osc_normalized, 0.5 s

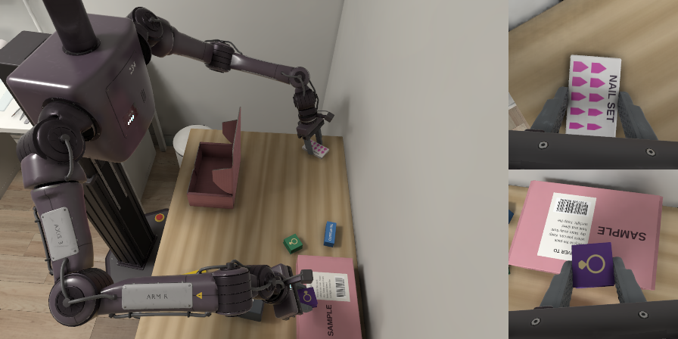R 636 -300 140, 54 22 -81, 38 -93 0, 41. L 621 328 19, 32 -16 -93, -46 -89 0, 55. Base. Camera 573 -609 1014, -12 61 -78, 98 20 0

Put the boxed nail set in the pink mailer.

[0.000, 0.000, 0.000, 0.000, 0.000, 0.000, 0.35, -0.001, -0.001, 0.174, 0.000, 0.000, 0.000, 0.10, 0.000, 0.000, 0.000]
